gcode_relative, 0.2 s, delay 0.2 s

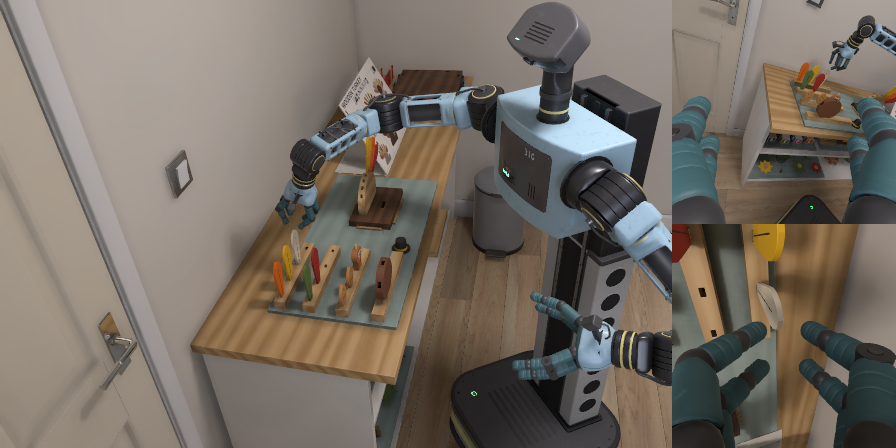R 588 -328 184, 21 -25 -95, 80 -52 31, 26, tips 19 -21 131, 19 21 131, -19 21 131, -19 -21 131. L 341 395 321, 63 -74 -23, -66 -67 35, 112, tips 19 66 131, 19 -66 131, -19 -66 131, -19 66 131. Base. Camera 824 1017 1125, -20 -79 -58, -94 32 -10

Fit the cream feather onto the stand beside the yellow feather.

T1 G91 G1 X-0.1 Y0.2 Z-0.4 A0.0 B0.0 C0.0 S26.0
T2 G91 G1 X-0.4 Y0.1 Z0.1
